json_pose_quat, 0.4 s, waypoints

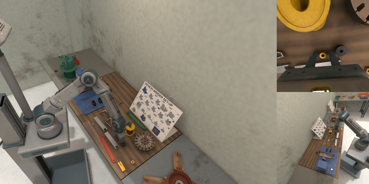R 513 -135 836, 0 1 -100, 26 -96 -1, 40. Base. Camera 311 -853 2033, 30 67 -68, 94 -33 9
{"arm": {"position": [0.513, -0.135, 0.836], "rotation": [0.005, -0.991, -0.132, -0.001], "gripper": 0.040}, "base": [0.000, 0.000, 0.000]}

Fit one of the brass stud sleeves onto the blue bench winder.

{"arm": {"position": [0.513, -0.136, 0.836], "rotation": [0.003, -0.991, -0.132, -0.002], "gripper": 0.000}}
